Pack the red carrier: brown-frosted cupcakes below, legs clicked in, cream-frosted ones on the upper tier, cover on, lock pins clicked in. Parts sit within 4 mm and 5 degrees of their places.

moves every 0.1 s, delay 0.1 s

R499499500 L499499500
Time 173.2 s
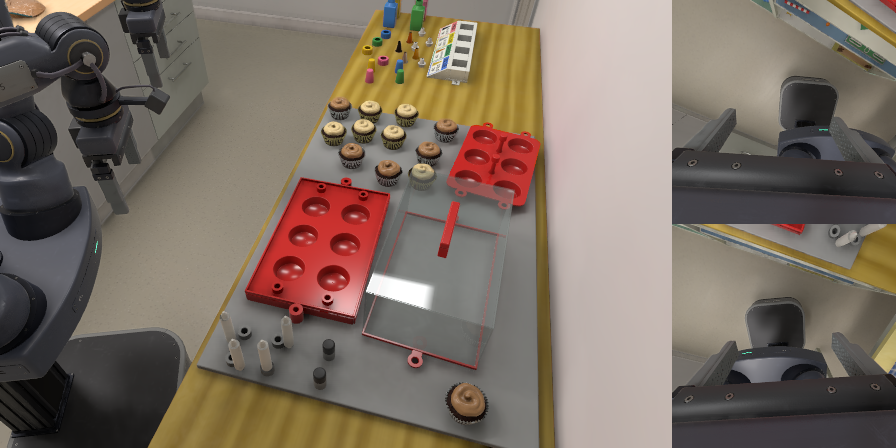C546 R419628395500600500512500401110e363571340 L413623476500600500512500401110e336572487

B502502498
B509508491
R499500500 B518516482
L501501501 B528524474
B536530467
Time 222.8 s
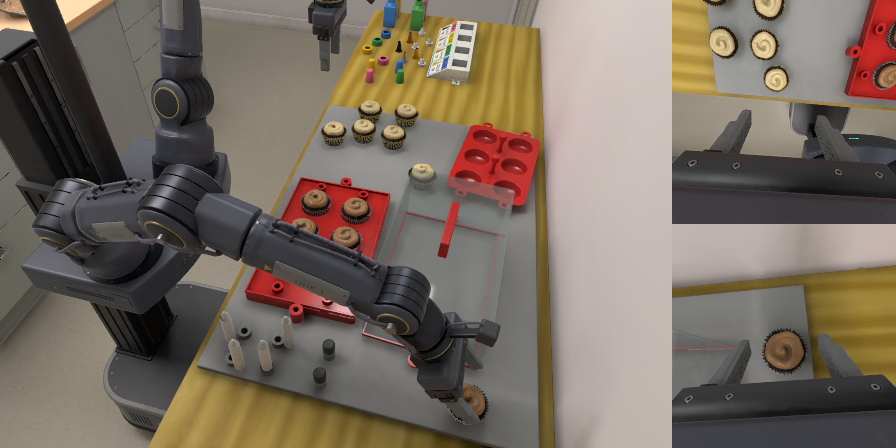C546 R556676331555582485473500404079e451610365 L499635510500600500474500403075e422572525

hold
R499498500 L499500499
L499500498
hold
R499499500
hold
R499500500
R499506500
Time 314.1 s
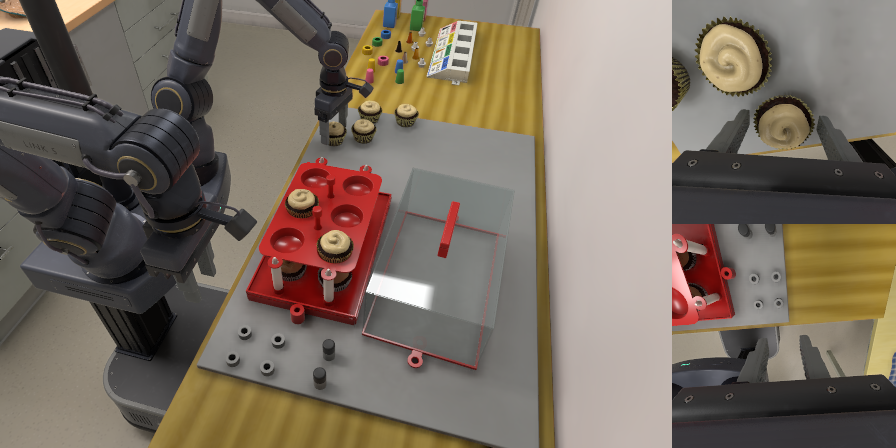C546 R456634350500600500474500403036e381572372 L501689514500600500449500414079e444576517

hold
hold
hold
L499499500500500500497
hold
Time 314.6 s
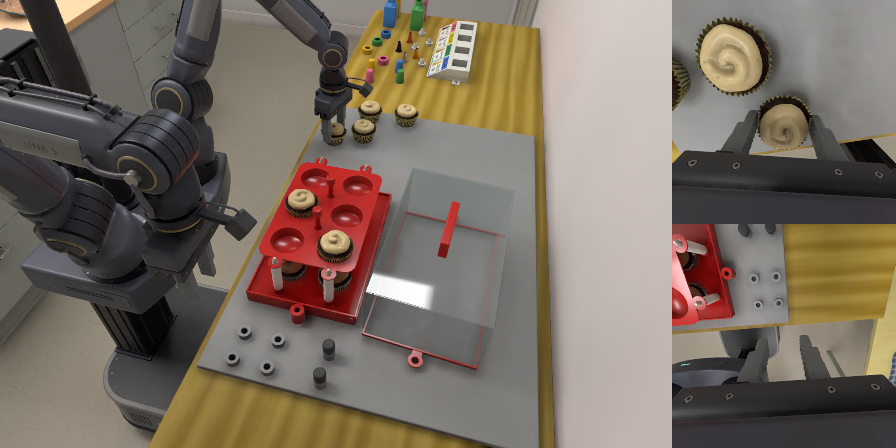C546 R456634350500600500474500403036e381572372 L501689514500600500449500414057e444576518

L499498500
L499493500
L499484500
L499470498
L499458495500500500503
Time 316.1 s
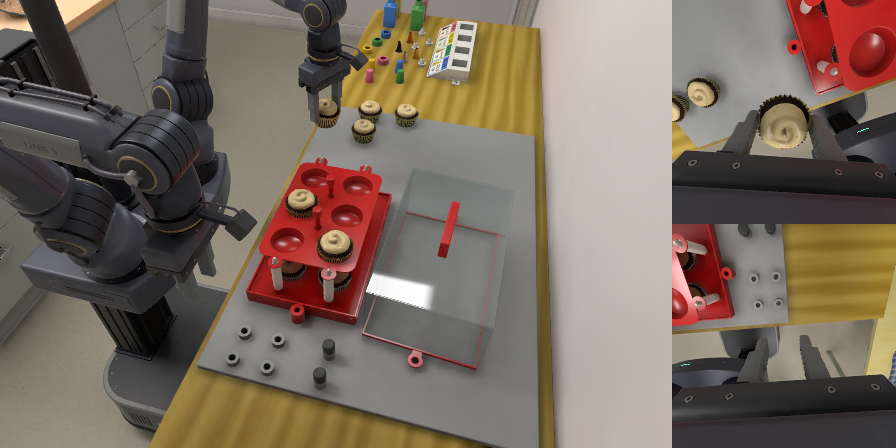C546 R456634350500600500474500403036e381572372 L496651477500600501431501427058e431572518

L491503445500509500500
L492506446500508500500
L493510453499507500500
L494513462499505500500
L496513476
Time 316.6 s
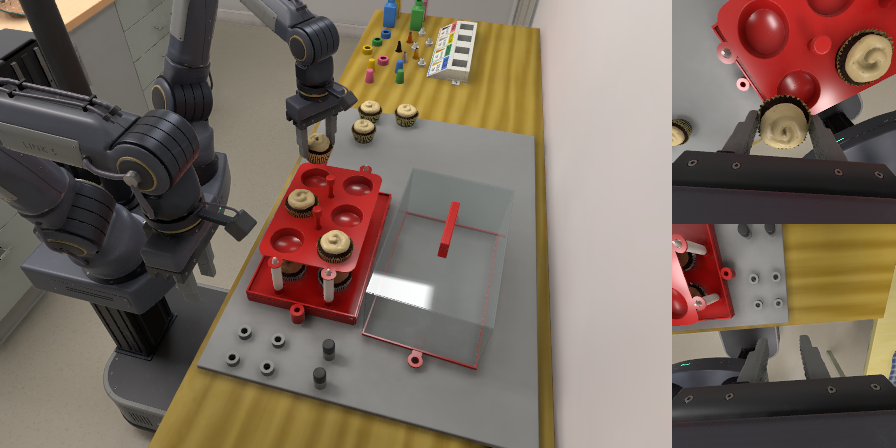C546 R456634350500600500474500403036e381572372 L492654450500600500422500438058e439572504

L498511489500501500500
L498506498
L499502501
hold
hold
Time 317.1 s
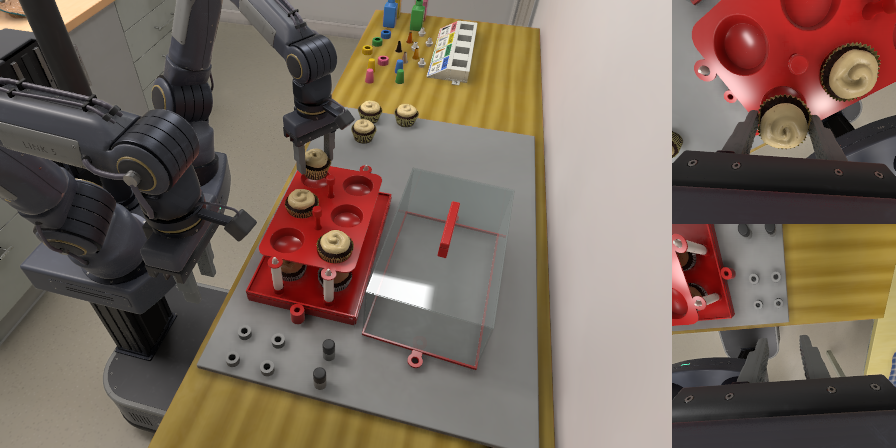C546 R456634350500600500474500403036e381572372 L492658445500600501421500439058e442573500

hold
hold
hold
L499499502
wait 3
L500505500499500500500
L500511500
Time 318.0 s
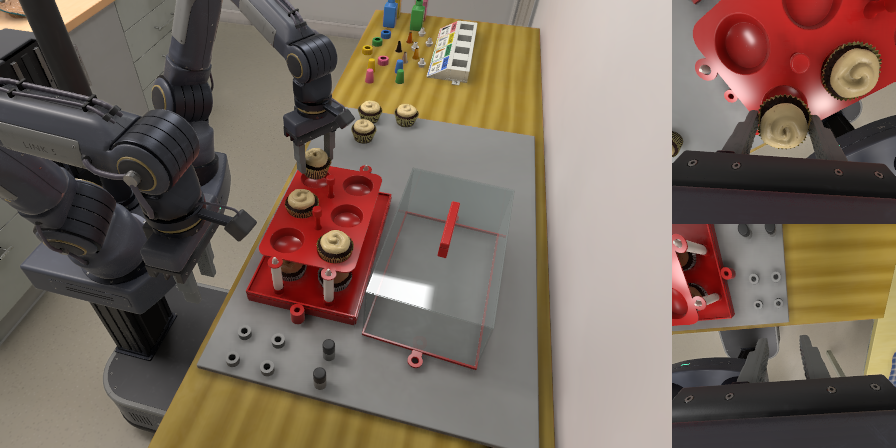C546 R456634350500600500474500403036e381572372 L492658445500600500421500439058e442573500

L499516500
L499516501
L499513501
L499509501500500499517
hold
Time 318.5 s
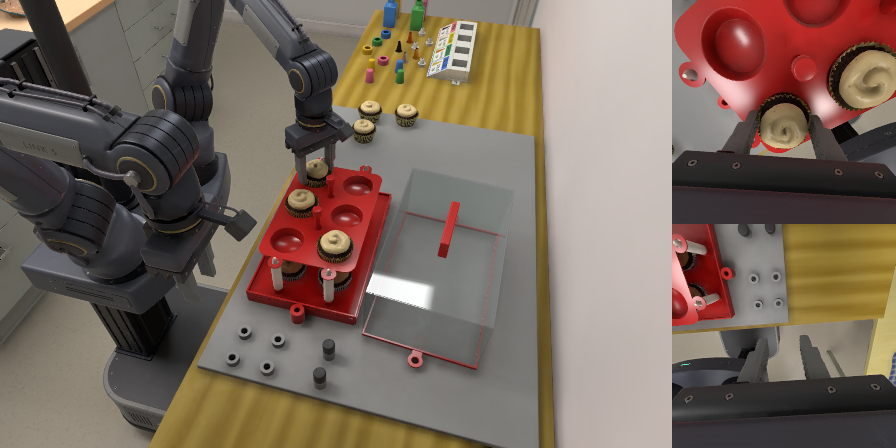C546 R456634350500600500474500403036e381572372 L492666445500600500421500439058e444574498

hold
hold
hold
hold
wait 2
L500493501
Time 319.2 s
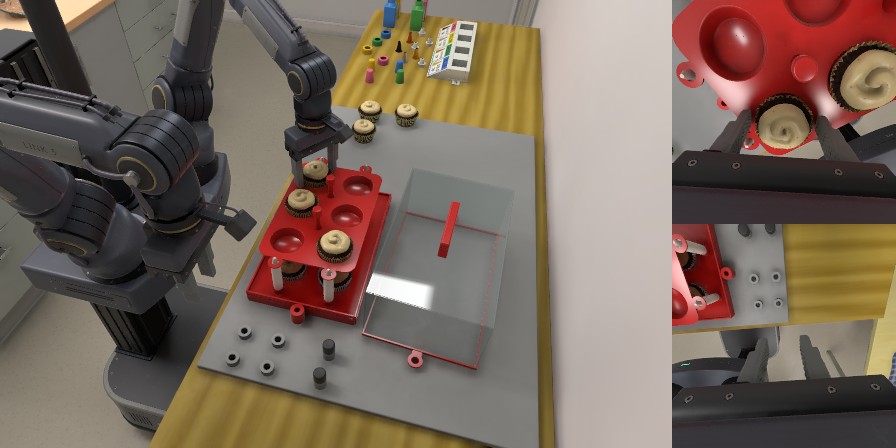C546 R456634350500600500474500403036e381572372 L492666445501600500421500439075e444574498

L500484501
L500470504
L502460509500500500504
L507465521
L512478533500499501500
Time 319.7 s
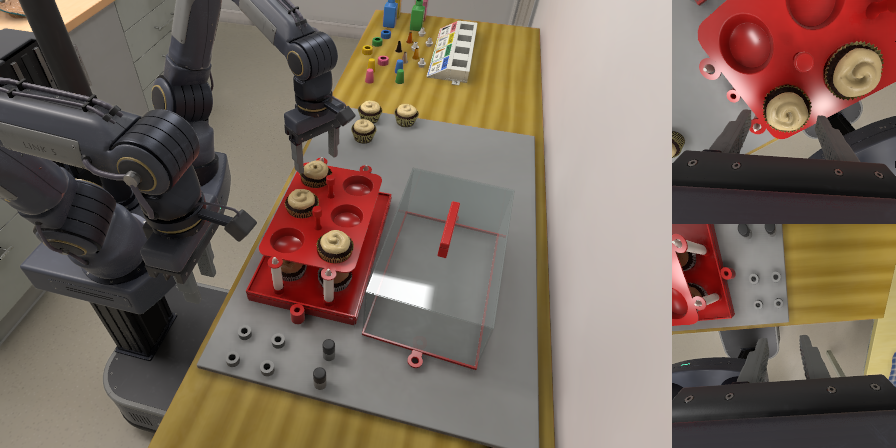C546 R456634350500600500474500403036e381572372 L492655447501600500421500439075e441572502

L516498543500498501500
L519512549500497500500
L520521551500497500500
L519522550500497500500
L519523550500497500500
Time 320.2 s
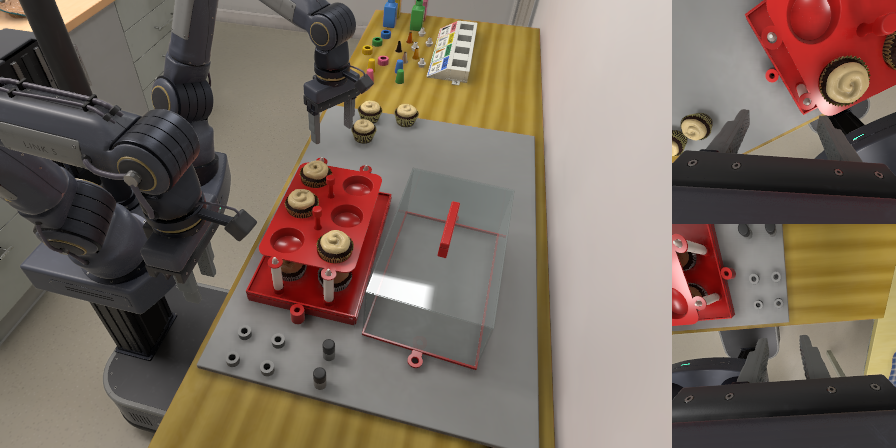C546 R456634350500600500474500403036e381572372 L501655468500600499423499436079e439573510

L519522549500497499500
L519522549
L518522549501498500500
L519522549501497500500
L519521547500497500500
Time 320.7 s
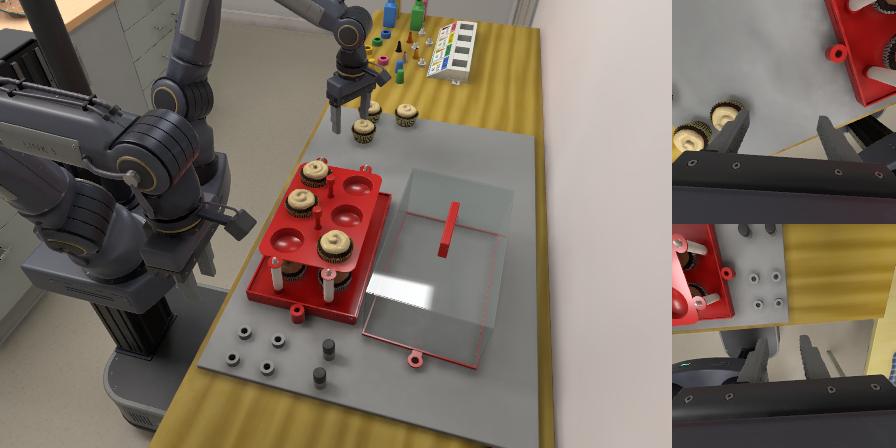C546 R456634350500600500474500403036e381572372 L512667495500600499426499433079e444575514

L517520544500498499500
L514517538500498499500
L509511525
L505506516
L502502507
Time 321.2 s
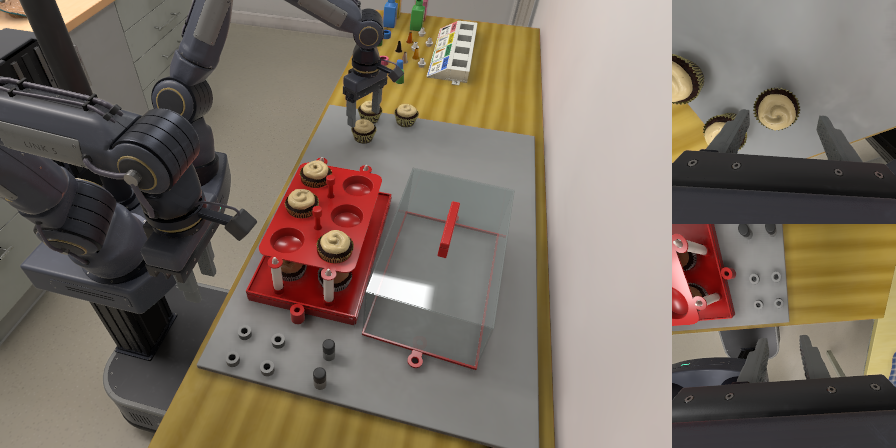C546 R456634350500600500474500403036e381572372 L520677515500600499429499430079e452580517

hold
hold
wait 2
L499499499
hold
L499499499
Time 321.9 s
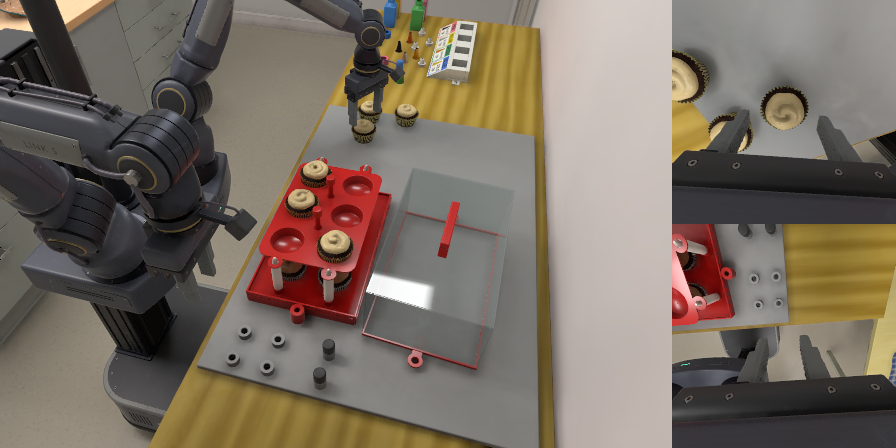C546 R456634350500600500474500403036e381572372 L521678517500600499429500430079e453580517

hold
hold
hold
L498506500
L498514501
L498521501
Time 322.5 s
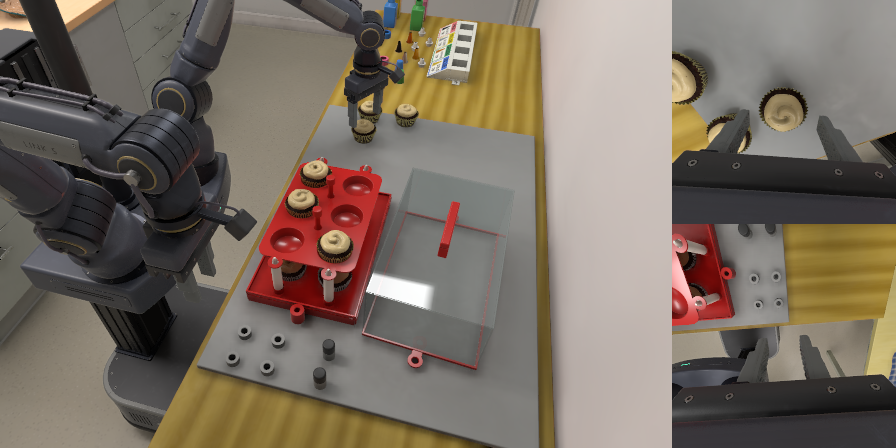C546 R456634350500600500474500403036e381572372 L521679517500600499429500430079e453580517

L499523501501500500500
L499519501
L498513500
L499505500
hold
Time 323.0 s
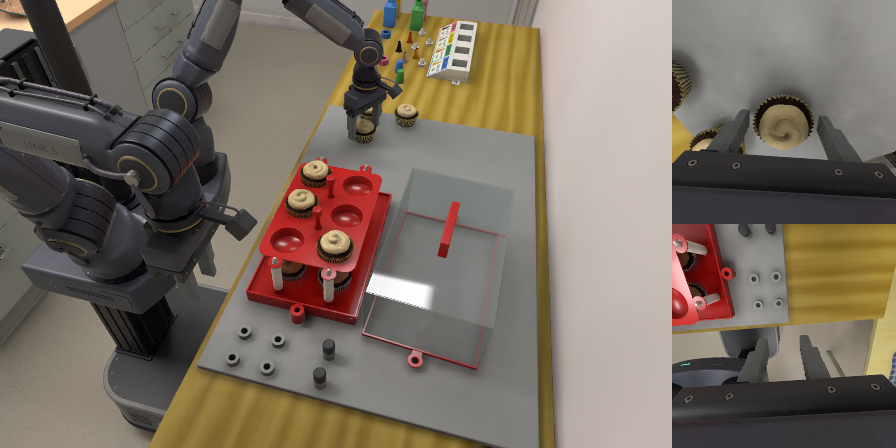C546 R456634350500600500474500403036e381572372 L520689517500600500429500430079e457583516

hold
L499499500500500500479
hold
hold
hold
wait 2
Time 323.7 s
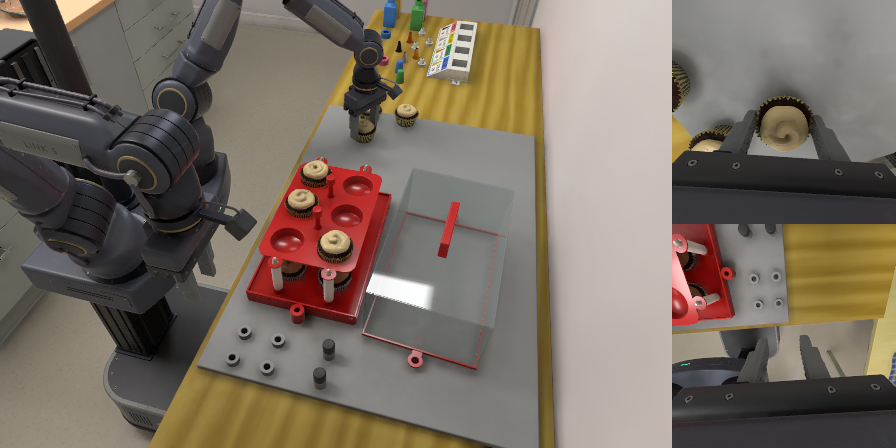C546 R456634350500600500474500403036e381572372 L520689517500600500429500430058e458583516

L499498500
L499494500
L499488497
L498483487
L496480475500499500500
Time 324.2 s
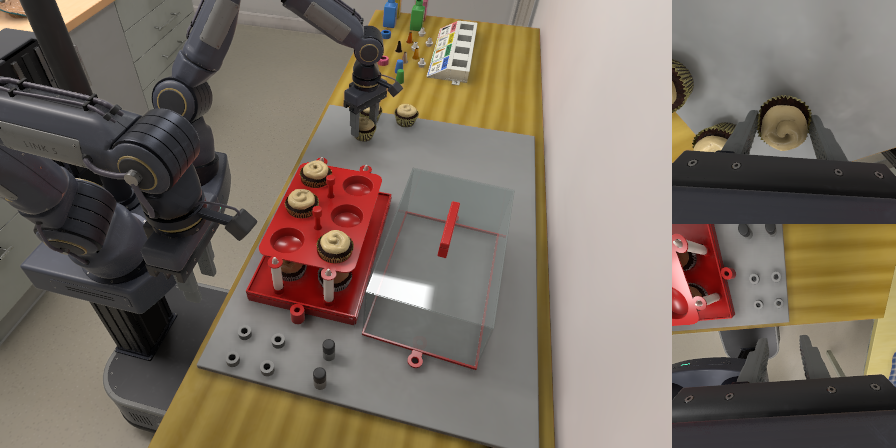C546 R456634350500600500474500403036e381572372 L520686516500600500429500430058e457582516

L494476463500498500500e489490487
L493473455500497500500e488490485
L493472451500496500500e489491486
L493473452500496500500e491493487
L493472452499496500500
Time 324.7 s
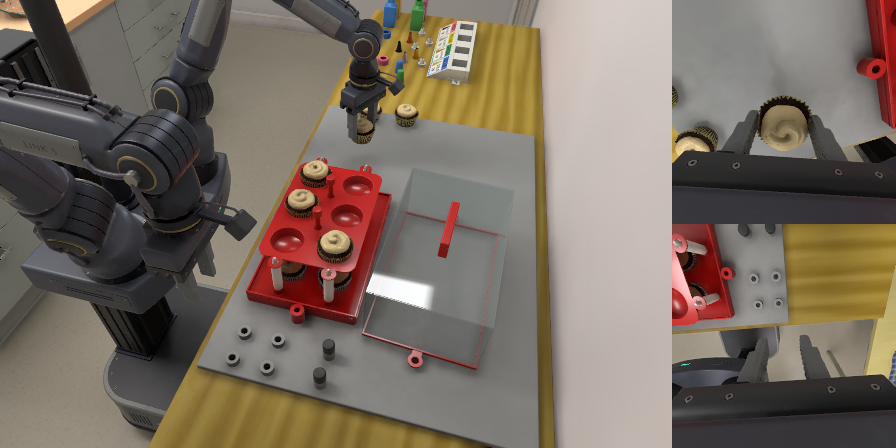C546 R456634350500600500474500403036e381572372 L518673494500600501433501426058e451578511

L493473452499496500500
L493473452500496500500
L493473450500496500500
L492473451500496500500
L492474453499497500500
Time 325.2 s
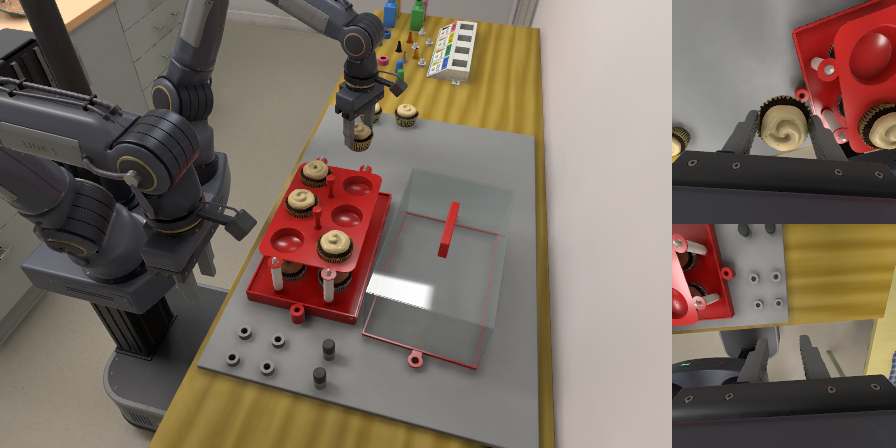C546 R456634350500600500474500403036e381572372 L514659469500600500438501421058e448575503

L493473452499497500500
L493473451500496501500
L493475452500496500500
L493478450500496500500
L492485450500496500500
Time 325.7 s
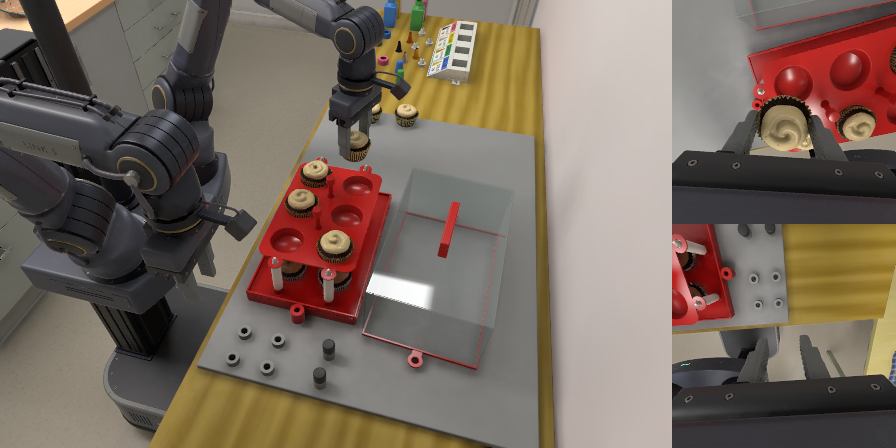C546 R456634350500600500474500403036e381572372 L511645443500600500444500417058e449576492

L493493450499496500500
L494506456499497500500
L494519464500497500500
L496530476
L498532487
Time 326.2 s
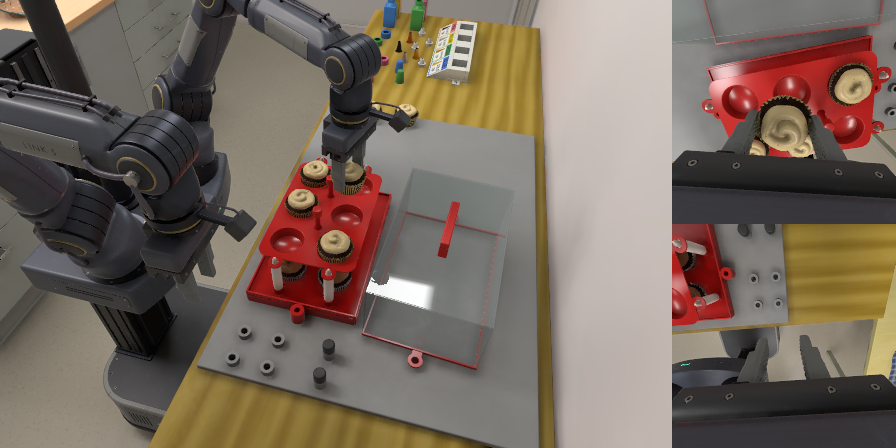C546 R456634349500600500474500403036e381572372 L508648419500600501449501414058e453581475

L499526496499500500500
L499516500
L499507501
L499502501
hold
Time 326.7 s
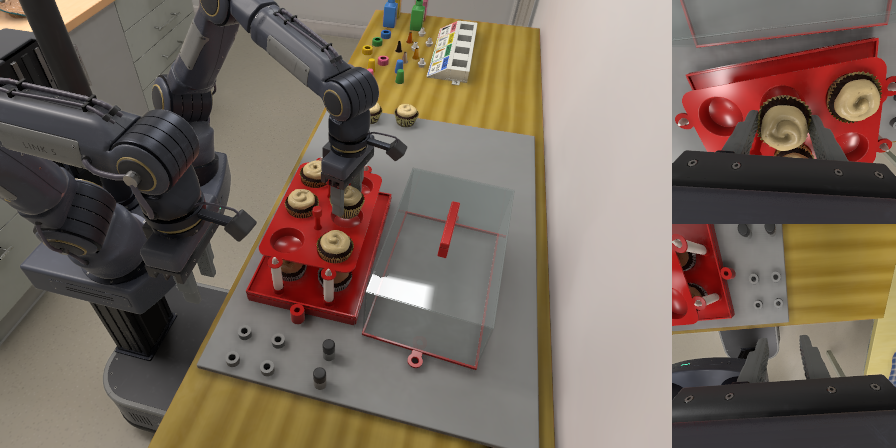C546 R456634350500600500474500403036e381572372 L508658417500600500449500414058e455583472

hold
hold
hold
L499498502
L499498503
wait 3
